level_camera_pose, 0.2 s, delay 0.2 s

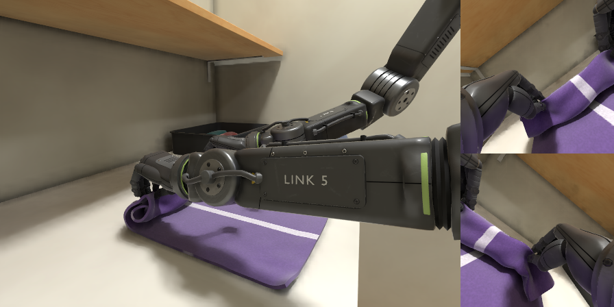R -62 160 558, -64 75 17, -68 -66 31, 0, tips 16 29 104, 18 43 106, 3 40 107, -10 39 102, -23 40 92. L -139 161 422, -49 74 46, 62 67 -41, 0, tips 12 -28 104, 18 -41 105, 2 -40 106, -11 -38 103, -23 -40 91. Base. Camera 220, 0 22 97, 100 1 0
R484540390436575517432434531000t500500500i500500500m500500500r500500500l500500500 L465540356451574546562567459000t500500500i500500500m500500500r500500500l500500500 B500500500

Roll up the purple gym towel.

R491542386428567519439426529001t503539476i496473485m502486492l500501500 L472543352445567550557574464000t506462476i496525485m503514491
